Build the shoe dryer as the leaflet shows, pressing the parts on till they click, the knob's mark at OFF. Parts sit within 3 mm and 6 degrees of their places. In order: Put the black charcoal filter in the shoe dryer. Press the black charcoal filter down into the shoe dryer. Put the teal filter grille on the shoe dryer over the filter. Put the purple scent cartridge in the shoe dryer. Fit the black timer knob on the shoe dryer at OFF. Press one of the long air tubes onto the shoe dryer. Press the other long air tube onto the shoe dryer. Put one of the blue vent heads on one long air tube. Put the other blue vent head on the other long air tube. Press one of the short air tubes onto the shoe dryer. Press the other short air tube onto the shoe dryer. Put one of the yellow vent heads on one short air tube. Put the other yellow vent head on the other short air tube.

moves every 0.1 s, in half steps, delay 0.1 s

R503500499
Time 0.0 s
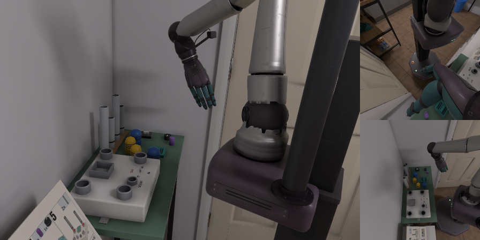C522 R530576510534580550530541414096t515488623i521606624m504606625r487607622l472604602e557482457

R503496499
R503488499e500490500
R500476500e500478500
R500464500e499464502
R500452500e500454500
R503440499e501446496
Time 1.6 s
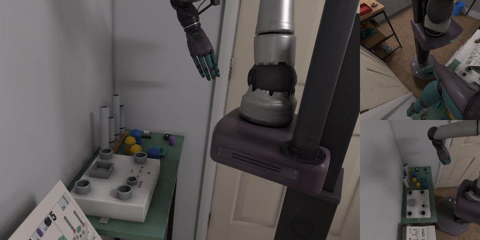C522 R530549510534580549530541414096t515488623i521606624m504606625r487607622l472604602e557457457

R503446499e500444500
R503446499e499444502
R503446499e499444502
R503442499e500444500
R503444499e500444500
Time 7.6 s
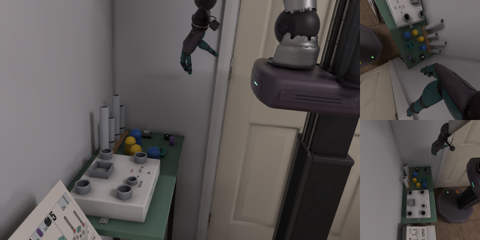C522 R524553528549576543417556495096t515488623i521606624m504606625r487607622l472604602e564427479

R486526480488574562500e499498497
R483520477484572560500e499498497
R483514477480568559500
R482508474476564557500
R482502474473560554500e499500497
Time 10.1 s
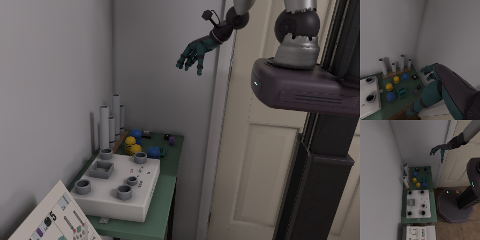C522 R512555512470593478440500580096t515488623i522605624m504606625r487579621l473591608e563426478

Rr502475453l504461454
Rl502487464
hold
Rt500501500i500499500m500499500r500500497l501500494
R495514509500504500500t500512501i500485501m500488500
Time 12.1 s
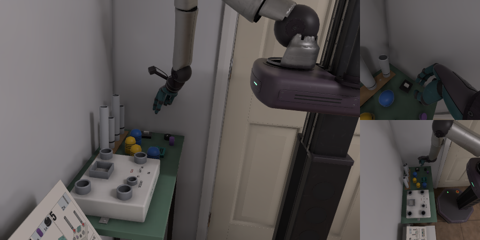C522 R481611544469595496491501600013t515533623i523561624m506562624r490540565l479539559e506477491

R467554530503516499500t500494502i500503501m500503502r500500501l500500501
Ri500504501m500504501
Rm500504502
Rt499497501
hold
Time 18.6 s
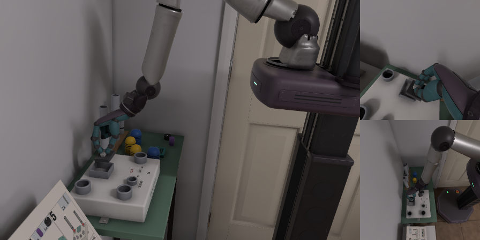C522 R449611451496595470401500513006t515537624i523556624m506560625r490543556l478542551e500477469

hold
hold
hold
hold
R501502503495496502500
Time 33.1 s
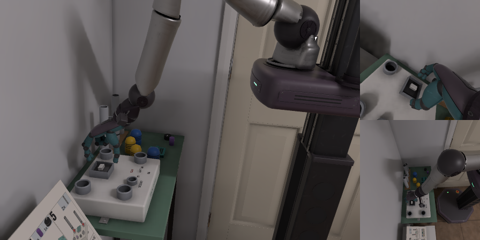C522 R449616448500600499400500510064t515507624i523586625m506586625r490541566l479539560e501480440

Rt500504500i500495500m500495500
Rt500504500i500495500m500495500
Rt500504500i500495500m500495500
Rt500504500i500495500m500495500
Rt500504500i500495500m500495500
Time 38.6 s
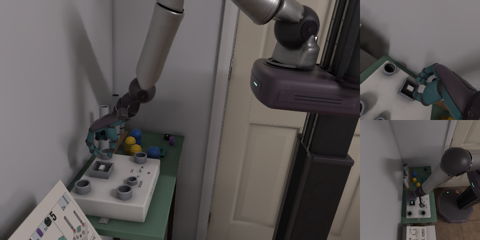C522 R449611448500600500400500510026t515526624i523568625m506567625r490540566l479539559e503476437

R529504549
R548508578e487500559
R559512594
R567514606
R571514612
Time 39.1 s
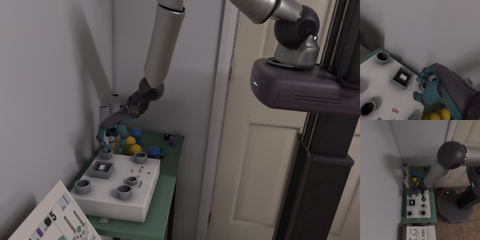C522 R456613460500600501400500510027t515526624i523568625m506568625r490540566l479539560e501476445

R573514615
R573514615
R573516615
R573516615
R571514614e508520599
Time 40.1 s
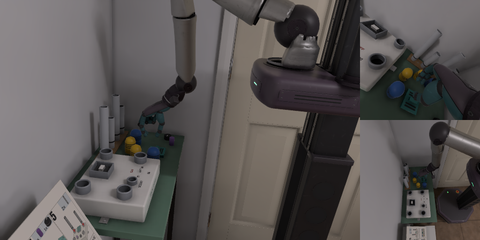C522 R483619506500600500400500510027t515526624i523568625m506568625r490540566l479539560e502482485

R529504543
hold
hold
hold
hold
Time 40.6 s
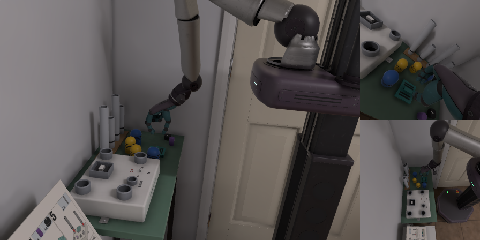C522 R487620513500600500400500510027t515526624i523568625m506568625r490540566l479539560e504484493

hold
hold
hold
R501500498
hold
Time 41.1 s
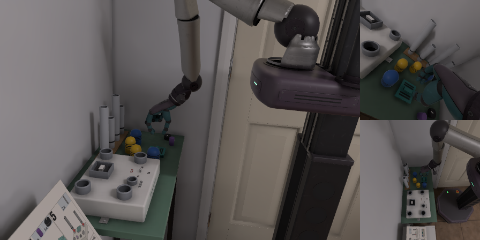C522 R487620513500600500400500510027t515526624i523568625m506568625r490540566l479539560e504484493

hold
R501524498500498500500
R500552500
R500574500502498501500
R500578500
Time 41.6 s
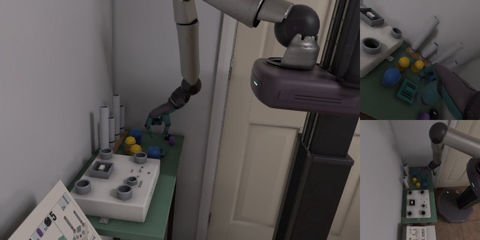C522 R487625513500600500400500509027t515526624i523568625m506568625r490540566l479539560e503487493

R502570501
R503558499
R503538499500500500500
hold
hold
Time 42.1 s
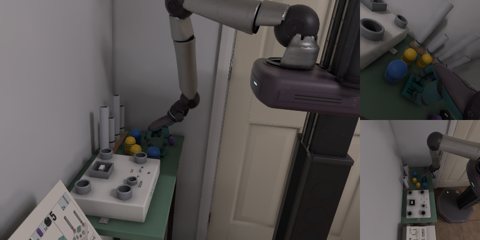C522 R487637513500600500400500509027t515526624i523568625m506568625r490540566l479539560e501500495

hold
hold
Rt500505500i500496500m500495500
hold
Ri500495500m500495500
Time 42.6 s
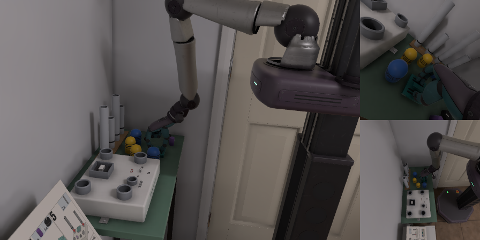C522 R487637513500600500400500509023t515528624i523567625m506566625r490540566l479539560e501501495

Rt500504500i500495500m500495500
Rt500504500i500495500m500495500
Rt500504500i500495500m500495500
Rt500504500i500495500m500495500
Rt500499500i500495500m500499500
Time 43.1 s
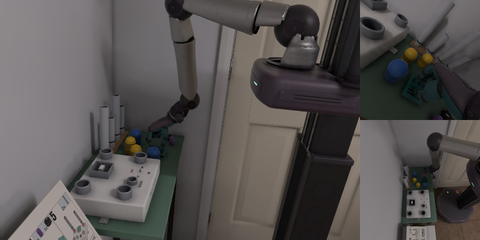C522 R487637513500600500400500509011t515533624i524560625m506559626r490540566l479539560e501501495

Rt500503499i500498499m500498499
R502500501t501512496i499496498m500495497r500500498l500500498
Rt502521493i499494497m500491496r500500497l501500497
Rt502522492i498491497m499490496
R502494501m499490495r500500497l501501497
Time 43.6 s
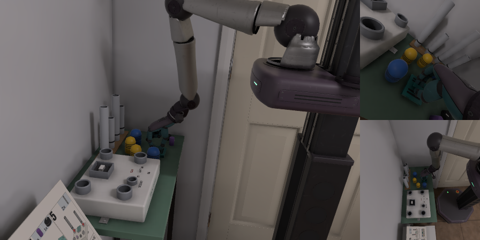C522 R487637513500600500400500509008t516535624i524558625m507558625r490540564l479539557e501501495

R500474500i498490496r500500497
R501446498l501501498
R499416497r500500497l500500498
R500392496
R500374496r500501497l500500498e525378473
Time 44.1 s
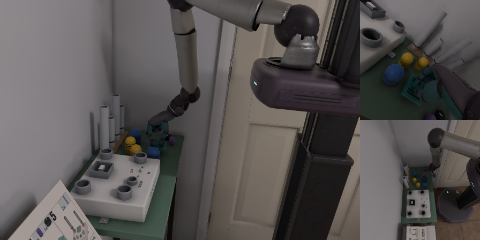C522 R486629513500600500400500509007t516535624i523558625m506557625r490540560l479540554e502495494

R498364493
R498358493
R499356491r500501498l500501499
R499354491
R498354493
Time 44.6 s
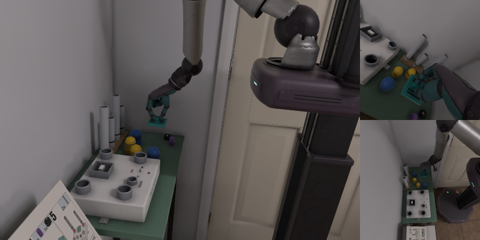C522 R486601511500600501400500509007t516535624i523558625m506557625r490541557l479540552e509468489

R496354492
R495356490r499502499l500501499
R486362474
R474376454
R457406426
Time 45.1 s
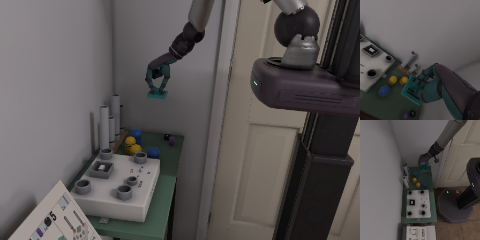C522 R484573508500600500400500509007t516535624i523558625m506557625r490543556l478542551e530442482

R445438402e541462436
R434468386e510484433
R428484377e490496430
R427494375
R427498375
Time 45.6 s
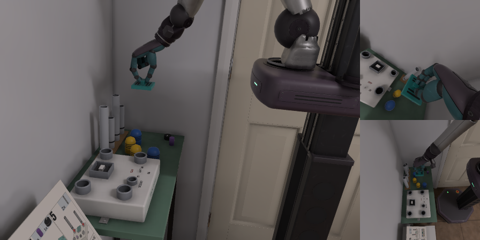C522 R472562488500600501400500509007t516535624i523558625m506557625r490543556l478542551e538434469

R429498375
R429500375499502502500
R428508377
R431524381
R440554397
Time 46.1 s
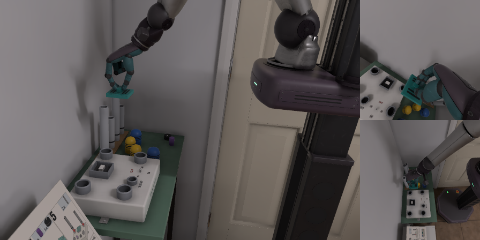C522 R457563463500600500400500509007t516535624i523558625m506557625r490543556l478542551e533437453

R453584419
R470612448
R481628470e426616402
R491638484e428628411
R495640490e436634421
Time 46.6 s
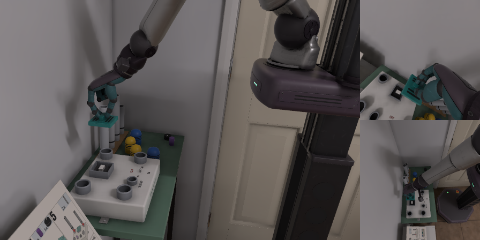C522 R449583449500600500400500510007t516535624i523558625m506557625r490543556l478542551e520453434

R498638493e444636432
R498630495e454632445
R500612496e467612458
R501588498e477590470
R502554501e484560486
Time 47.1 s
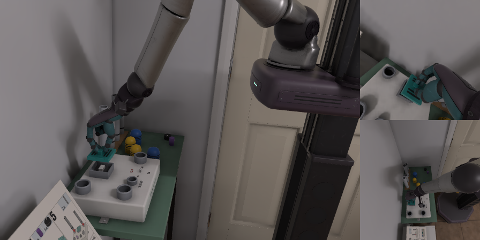C522 R448609447500600500400500510007t516535624i523558625m506557625r490543556l478542551e509478421

Re492532493
hold
hold
hold
hold
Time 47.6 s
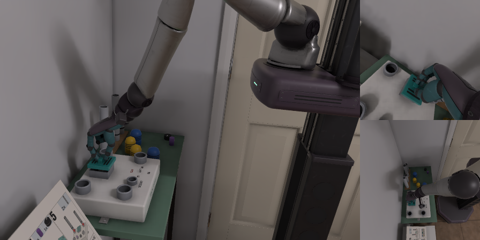C522 R448614447500600500400500510007t516535624i523558625m506557625r490543556l478542551e507486419

hold
hold
hold
hold
R501500503499496502500
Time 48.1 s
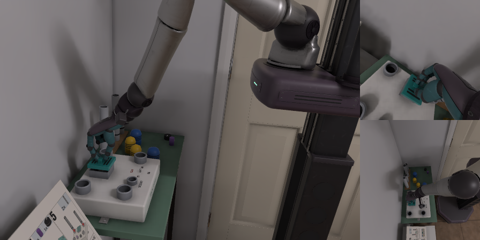C522 R448614447500600500400500510007t516535624i523558625m506557625r490543556l478542551e507486419

R501504503501494503500
R501508503501494503500
R501512503
R502516501
R504520501
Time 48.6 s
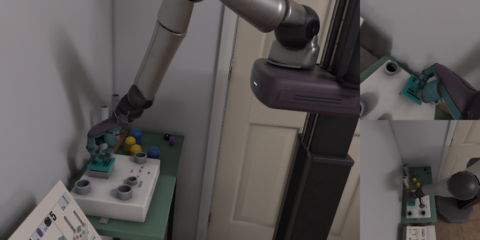C522 R448616447499600501400499507007t516535624i523558625m506557625r489543556l478542551e507487418

R504516501
hold
hold
hold
hold
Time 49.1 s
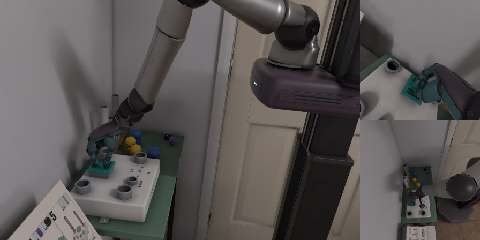C522 R448618447499600501400498506007t516535624i523558625m506557625r490543556l478542551e506490418

R501508503t501525490i498488496m499489495
R502518501t502527488i498487495m499488494
R502524501
R504530501
R504530501
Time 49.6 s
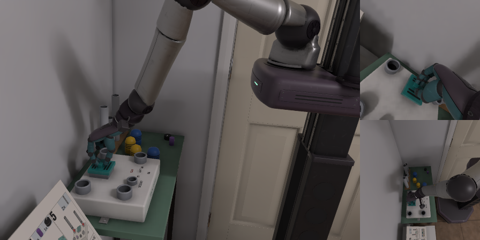C522 R448619447498600500400498507007t515535624i524557625m506557624r489543556l478542551e506491418

hold
hold
hold
R504514501
R504504501
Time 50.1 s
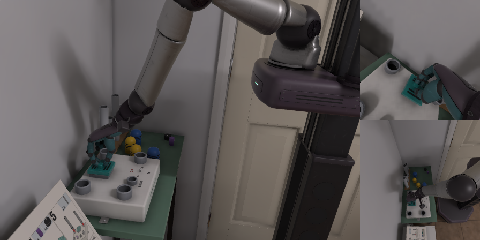C522 R448619447498600500400498507006t515535623i524557625m506557624r490543556l478542551e506492418

R504496501e504496495
R504490501e503494497
R504490501e503494497
Re503494499
Rm500487494
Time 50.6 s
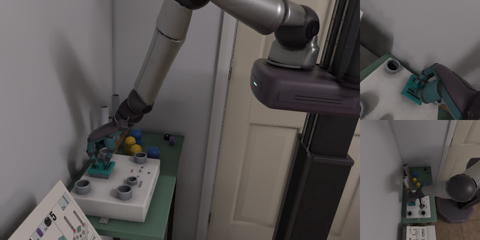C522 R448619447499600501400499507007t515535624i524557625m506557625r490543556l478542551e506491418

hold
hold
hold
R502496501t501514496i498493498m499493497
R502498501t499500500i499500500m499500500
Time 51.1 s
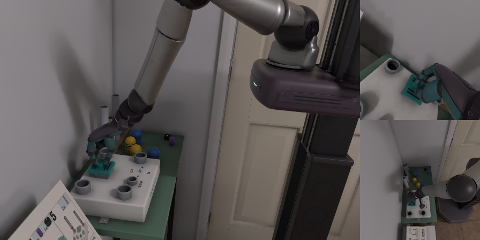C522 R448619448499600501400499507007t516535624i524558625m507557625r490543556l478542551e506491417

Rt500498500i500502500m500502500
Rt500496500i501504500m500504500
Rt500495499i501506499m500507499r500499502l500499501
Rt500495500i500505500r501496504l501497503
Rt500498500m500503500r500499505l500499504
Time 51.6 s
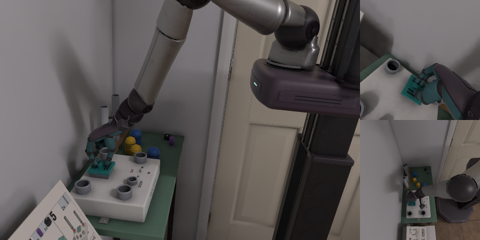C522 R448618447498600501400498507018t515530624i524563625m507563625r490543557l478541551e506491417

Rm500501500r500499503l501499503
Rr500501505l501500506
R503500503
hold
Rr500500502
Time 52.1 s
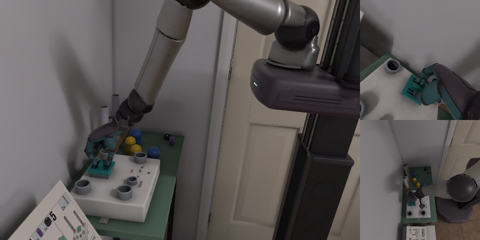C522 R448619447499600501400499507021t515529624i524565625m507565625r490541564l479539559e506491418

hold
Rr500499501
Rr500499501
R502500501
hold
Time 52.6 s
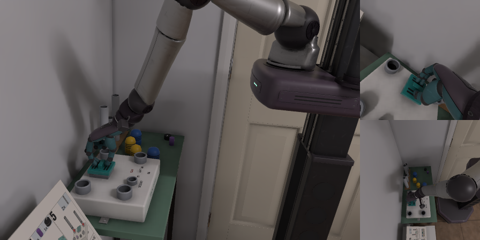C522 R448619448499600501400499507021t515529624i524565625m507565625r490540566l479540559e506491418

R502486501t500496500i500503500m499503500
R504460501
R510444512499506502500t500492500i500507500m500507500
R521444529496514505500
R536462547493526508500
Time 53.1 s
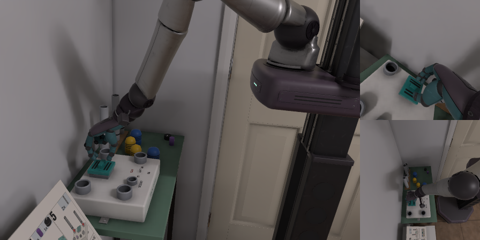C522 R449613448498600501400498508031t515523624i524570625m506570625r490540566l479540559e507487418

R549482563491534512500e507500488
R556498574491540514500e501520485
R560506580491544514500e496532488
R561508583488546515500e491534497
R563510583488546515500
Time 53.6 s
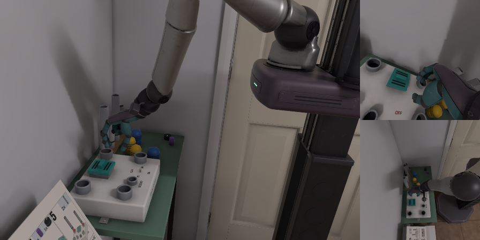C522 R458611461490599496406492533037t515521624i524573625m507573625r490540566l479540559e508486417

R563510583490546515500
R563510583491546514500
R564510581491546514500
R564510581489546513500
R564510581488546515500e476534536
